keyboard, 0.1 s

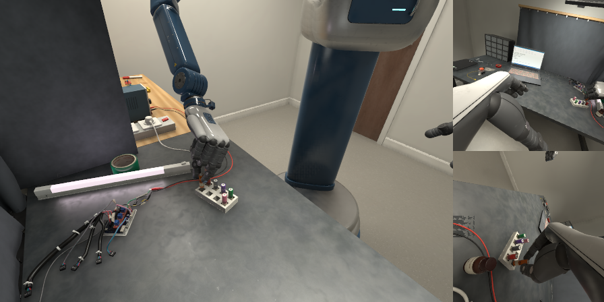R -69 440 530, -28 88 -40, 75 -6 -66, 1, tips 21 49 177, 23 79 179, 9 64 89, -15 61 79, -31 60 72. L 511 289 450, -70 68 22, 35 5 94, 136, tips 21 15 175, 30 -148 177, 6 -149 178, -18 -150 173, -40 -147 146. Camera 515, 0 56 83, 100 -1 0

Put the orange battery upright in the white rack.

R> s2 x1
